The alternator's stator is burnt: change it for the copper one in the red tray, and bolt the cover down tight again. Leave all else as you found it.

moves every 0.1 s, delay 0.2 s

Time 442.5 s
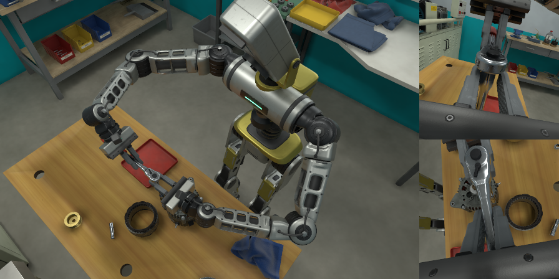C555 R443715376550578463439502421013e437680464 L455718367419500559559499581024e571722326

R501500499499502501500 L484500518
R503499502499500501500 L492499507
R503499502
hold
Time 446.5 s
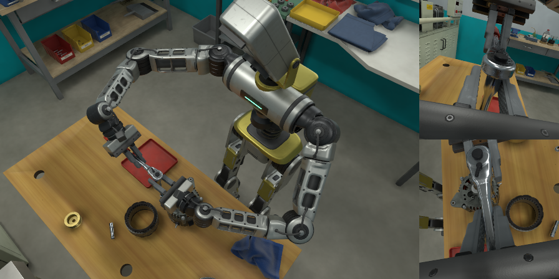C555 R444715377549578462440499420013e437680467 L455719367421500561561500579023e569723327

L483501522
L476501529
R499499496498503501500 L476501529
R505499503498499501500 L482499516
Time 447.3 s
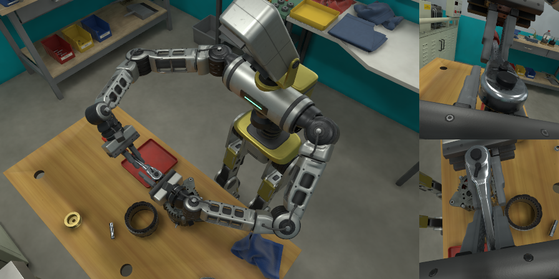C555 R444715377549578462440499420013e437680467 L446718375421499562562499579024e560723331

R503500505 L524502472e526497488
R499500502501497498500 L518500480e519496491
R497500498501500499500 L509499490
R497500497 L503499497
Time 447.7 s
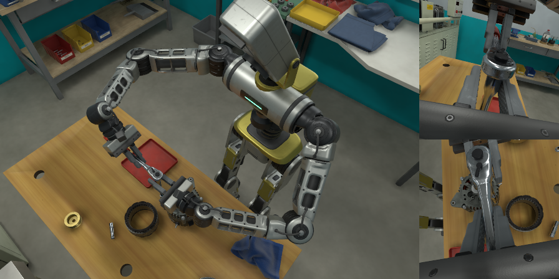C555 R444715377550578462440499420013e437680467 L455719368421500561561500579024e569723327

R498500499501500500500
hold
hold
R497500496500492500500 L500500501
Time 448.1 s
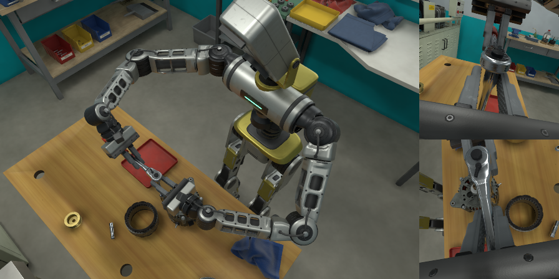C555 R444715376550578462439501420013e437680466 L456718366420500561561499580023e572722326

R495499492500485500500 L500499501
R497493493501489500500 L500494500
R500487497 L501488499
R505484496499498500500 L505486497
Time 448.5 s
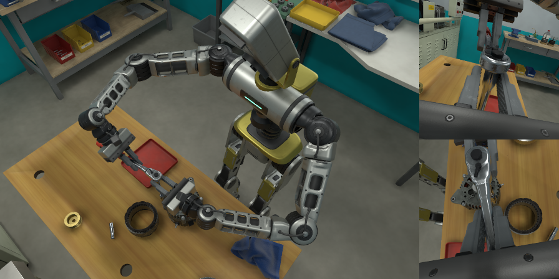C555 R442715374555578469450501413013e437680460 L456718366421500561561499579023e572722326

R510487490499497500500 L510489492
R517493481500495500500 L518494484
R522496475500492500500 L525499480
R525498473500491500500 L528500478
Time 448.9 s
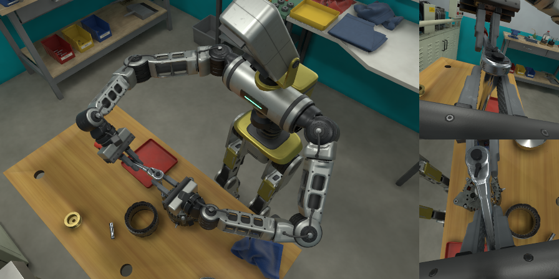C555 R445710371556578472454501411013e437678455 L459713364420500561561499580023e574719324

R525498473499492500500 L527500478
R522499475499493500500 L524500479
R519499479500493500500 L521500482
R513501486500495500500 L514503489
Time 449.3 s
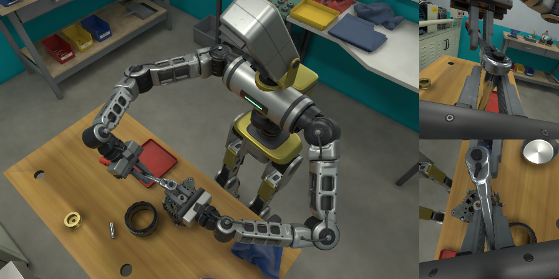C555 R456710360559578479466500406013e440678442 L471713354420500561561499580023e585718322

R507503493 L507505494
R502503499
L500501500
R500499501500499499500
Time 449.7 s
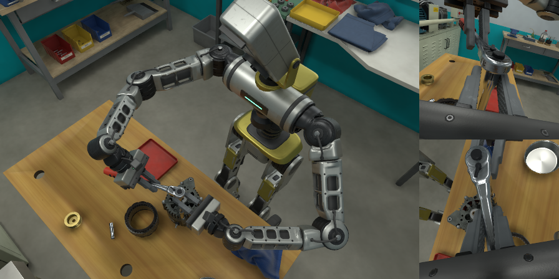C555 R460711354559579482471500404013e443678434 L476715350421500561561499579023e591718322

L500500500
hold
hold
hold
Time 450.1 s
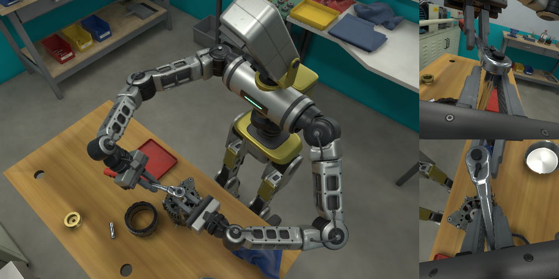C555 R460712354560578483471501404013e443678434 L476715350421500561561499579023e592718322

L500501501
R500500501 L501501502
L501502502
R500501500 L500502501
R499501500 L499502500
R499501500 L499502500
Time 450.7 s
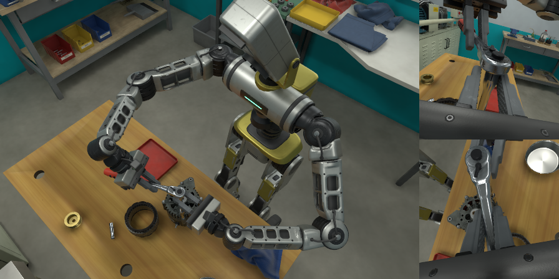C555 R460712354560578483472501404013e443678434 L476715350421500561561499579023e592719322

R499500501
hold
hold
hold
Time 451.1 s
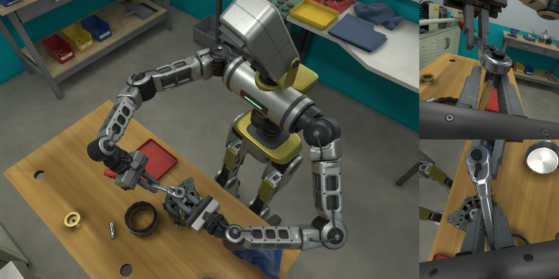C555 R460713354560578483472500404013e443679434 L476716350421500561561499579023e591719322

R499499501 L500500501
R498500502 L499501502
R497500503 L498501503
L498500502
R499499500 L500499499
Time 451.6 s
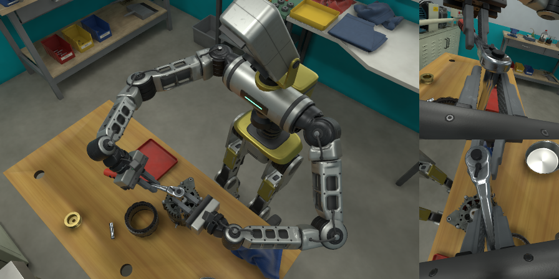C555 R460713355561577482472500404013e443679434 L475716351421499561561499579023e591719322

R501499497 L502500496
R502499496501500502500 L503500495
R502499496 L503500496
R502500500 L502500500
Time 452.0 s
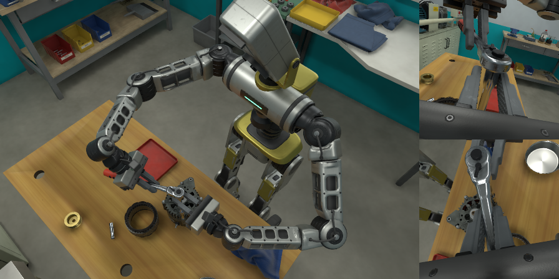C555 R460713354561577483472501404013e443679434 L476716350421500561561499579023e591719322

R501500503 L501500504
R501500505 L501500506
R501500505 L500500505
R500500502 L499500500
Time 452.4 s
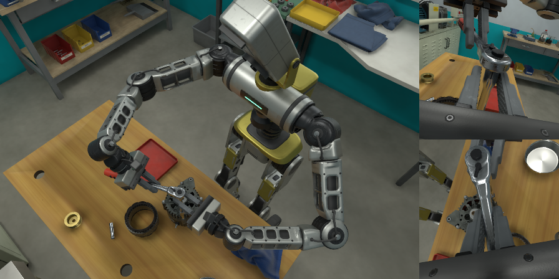C555 R460713354560578482471500404013e443679434 L476716350421500561561499579023e592719323

R499500498 L498499497
L499499497
hold
hold
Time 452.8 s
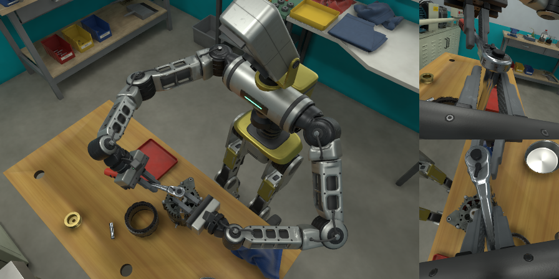C555 R460713355560578482471500404013e443679435 L476716350421500561561499579023e592719323

hold
R499500501 L500500501
R499500503 L500500503
R500500504 L500500504
hold
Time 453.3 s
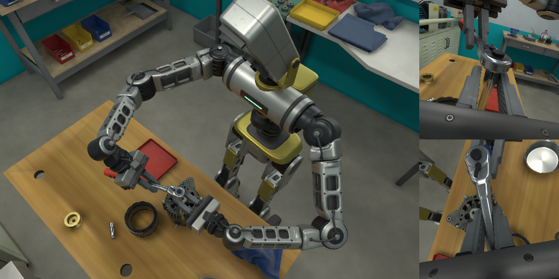C555 R460713355560578482472500404013e443679434 L476716350421500561561499579023e592719323

R500499500 L499500499
R499499496 L499500495
R499499495 L499500494
R500499496 L500500496
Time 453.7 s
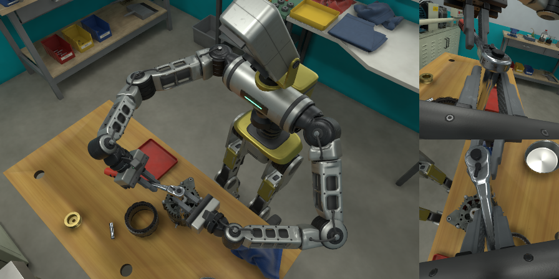C555 R460713355560578482471500404013e443679435 L476716351421500561561499579023e591719323

R502499499 L502500499
R503499502 L504500502
R504500504 L504500504
R503500503 L503500504
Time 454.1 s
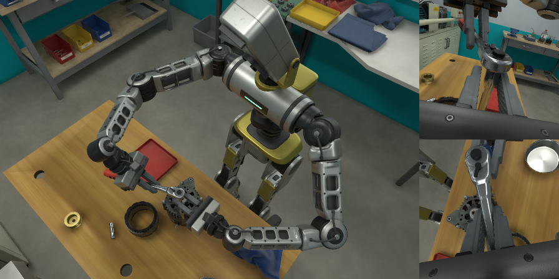C555 R460713354560578483472501404013e444679433 L476716350421500561561499579023e591719323

R500500501 L500500501
R498500499 L497500498
hold
hold
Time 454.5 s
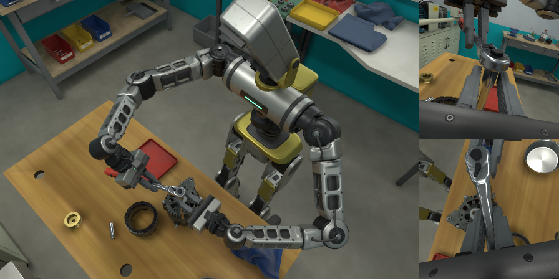C555 R460713355559578482471500404013e443679435 L477716351421500561561499579023e593719323

hold
R500498500 L500498500
R500497500 L500497500
R502497502500505500500e496497510
R503498505500509500500e492496517
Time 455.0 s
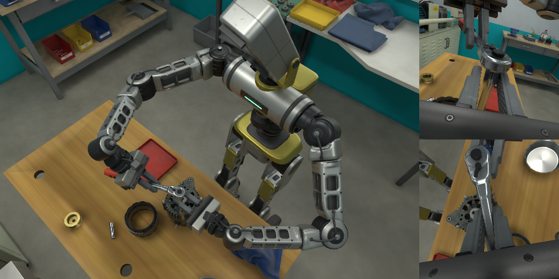C555 R460713355560578482471500404013e443679434 L476716350421500561561499579023e592719323

R501499505e495499513 L500502501e500499499
R499501502500502500500 L500503500e500498500
hold
hold
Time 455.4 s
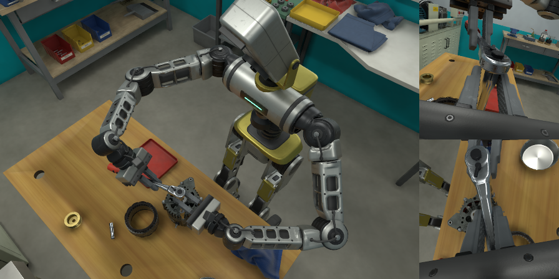C555 R461713356558578478464500407013e441678439 L476716351421500561561499579023e592719322

hold
R500499500 L500498500
R500497500500501500500 L500497500
R502497502500505500500
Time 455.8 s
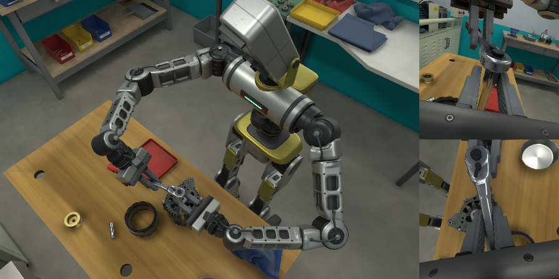C555 R461713356558578477463500407013e441678439 L476716350421500561561499579023e592719322

R503498505500508500500
R501500505500506500500 L501501501
R500501502 L500503500
hold
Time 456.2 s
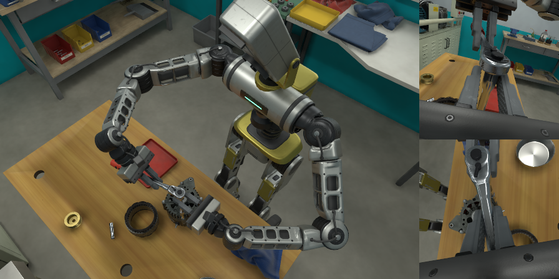C555 R462713357556579473456500410013e440678442 L476715350421500561561499579023e592719322

hold
R500500500
hold
hold
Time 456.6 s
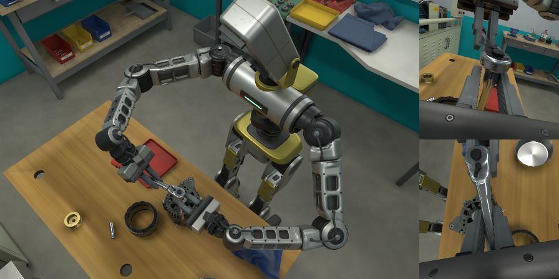C555 R461713357556578473455500410013e440679444 L476716350421500561561499579023e592719322

R500498500 L501498500
R501497500500501500500 L501497500
R502497503500505500500
R503497505500508500500
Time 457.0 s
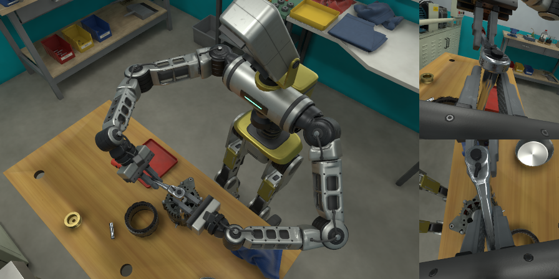C555 R461713357556578473455501411013e440679443 L476716350421500561561499579023e592719322

R502499504500506499500 L500501501
R500501502 L500502501
L500503500
L500501500
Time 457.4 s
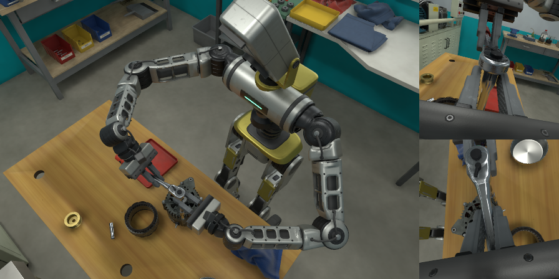C555 R462713359553578468448501415013e439678447 L476716350421500561561499579023e592719322

R500499500500500500500
hold
L500500500
R500499500 L500501500
R501501500 L501502500
L501502500
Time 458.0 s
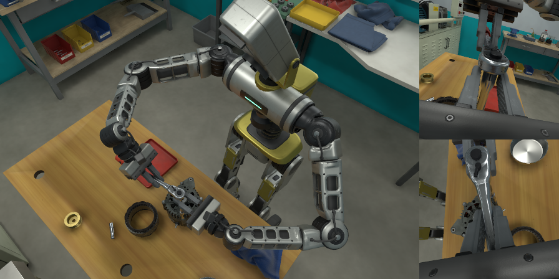C555 R462713359553579468448501415013e439679448 L476716350421500561561499579023e592719322

R500500500
R496500496500503500500 L502499502
R494500494500505500500 L502499506
R496500496500509501500 L493500513
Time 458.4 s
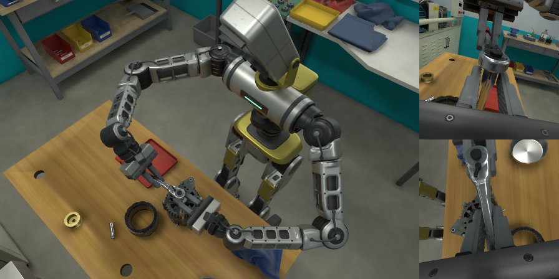C555 R462714359553578468448501415013e439679448 L476717350421500561561499579023e592719323

R498501499499513501500 L483501522
R499501499499512501500 L476502528
R499500498 L476502527
R504500503499502501500 L482500515
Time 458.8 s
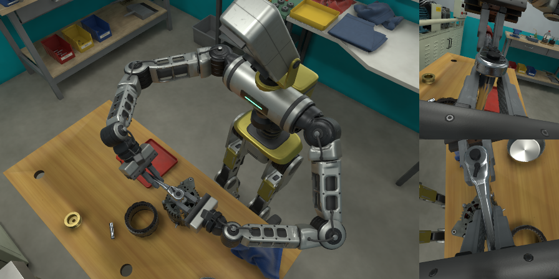C555 R462714359552578466443502418013e438679449 L473717353419500559559499581024e589720323

R509500510499497501500 L491499501
R508500510500496501500 L506499487
L518500479
R505500505502494499500 L524501474
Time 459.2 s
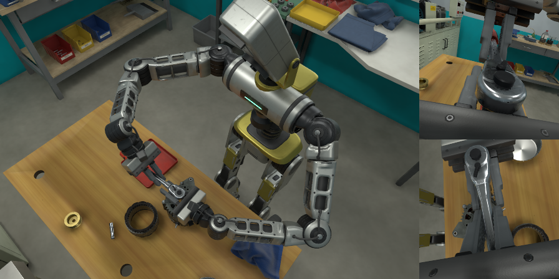C555 R463714361549578463440500420013e438679453 L465717358421499561561499579024e581721324

R502501504502495499500 L525502474
R497501497501500499500 L519500486
R492500490501505499500 L510498500
R493500490501505500500 L495499513
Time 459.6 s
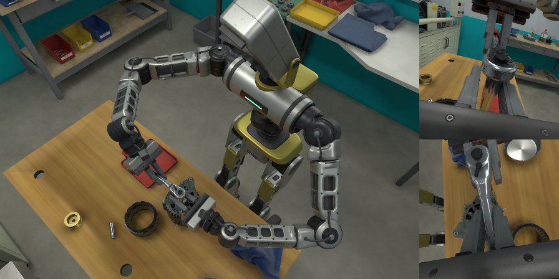C555 R464714361549579463440499420013e437679453 L474718352421500561561499579024e590720323

L483500521
L477501528
R498500497499504501500 L477502527
R503500503499500501500 L482501516
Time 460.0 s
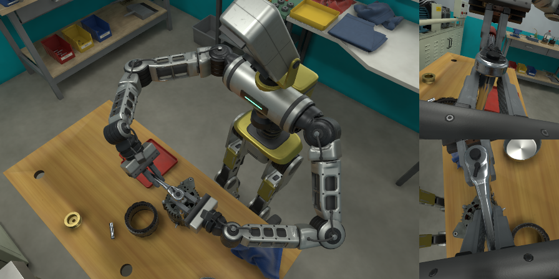C555 R462714359550579464439502420013e438679451 L473717352419500559559499581024e589720323

R508500510499496501500 L491499502
R508500510500495500500 L505499487
L518500479
L525501473
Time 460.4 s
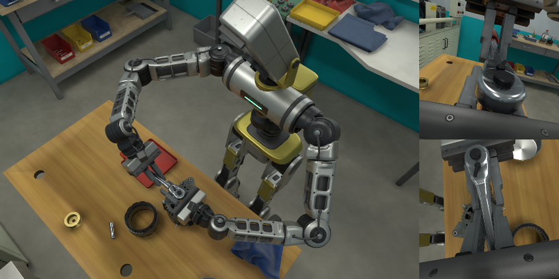C555 R463714361549579463440500420013e438679453 L465717358421500561561499579024e581722324

R503501504501495499500 L525502474
R498501497501500499500 L519500487e519494496
R492500490501504499500 L510498500
R492500490501505500500e501497493 L495499513
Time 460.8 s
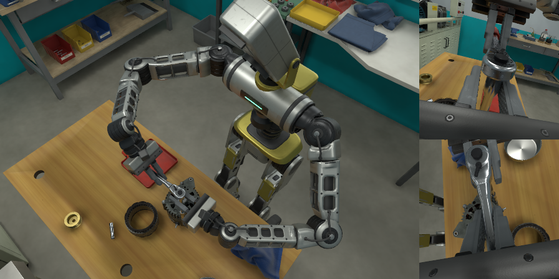C555 R464714361549579463440500420013e437679453 L474718352421500561561499579024e590721324

Re500497499 L483500521
L477501528
R498500496498504501500 L476501527
R503500502499500501500 L482500516
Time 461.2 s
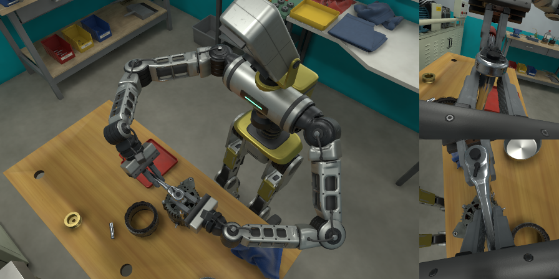C555 R462714359550579464439502420013e438679451 L474718352419500559559499581024e589720323

R509500509499496501500 L491499502
R508500510500496500500 L506500487
R506500507501496499500 L518500479
L524501474
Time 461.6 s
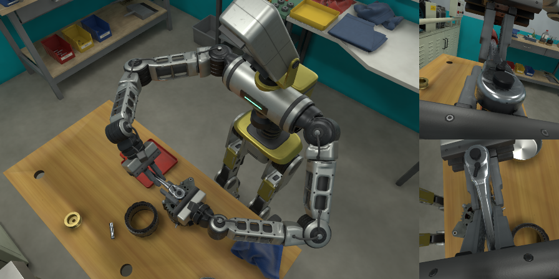C555 R463715360550579464440501420013e438679453 L465718359421499561561499579023e581721324

R503500503501495499500 L525501474
R497500496501500499500 L519500486
R492500490501504499500 L510498500
R493500490500505499500 L495499513
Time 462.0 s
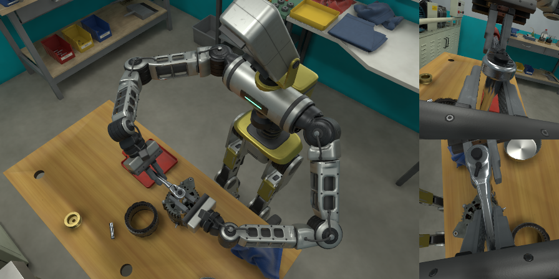C555 R464715361549579462439499420013e437679453 L473718353421500561561499579024e590720323

L483500521
L477501528
R498500495 L477502528
R500499498499502501500 L484501519
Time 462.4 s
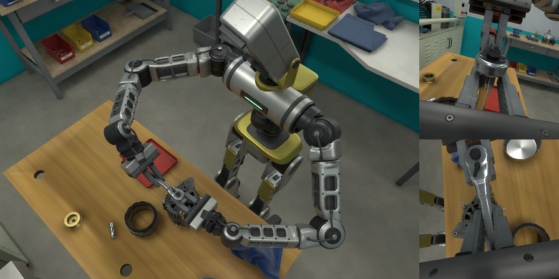C555 R462715359550579464439502421013e438680451 L473718352419500559559499581024e589721323

R503499502499500501500 L492500508
hold
R502499501
L500500500
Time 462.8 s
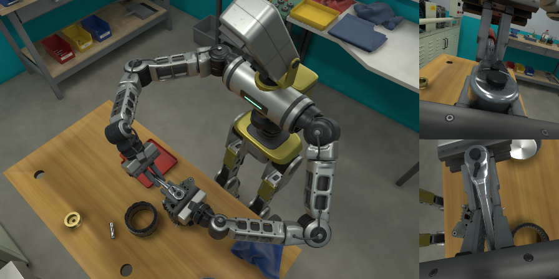C555 R463715360549579463440501420013e438680452 L465718359421500561561499579023e581722324

hold
R501499501500499499500
R504499504500497499500 L498499497
R506499507500495499500 L498498494
R506499507 L508499488
